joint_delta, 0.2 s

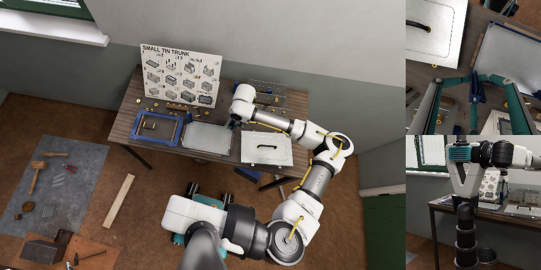R joints 80 29 -90 114 79 -88 0, 505 -14 72, 0 2 -100, 9 100 2, 14, tips 0 -11 199, 13 8 199, -12 8 199. Torso joints 400. Base. Camera 44 10 1049, 34 11 -93, 29 -96 0

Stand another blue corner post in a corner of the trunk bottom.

R496501497503491505507486t500505499i489495496m510497497
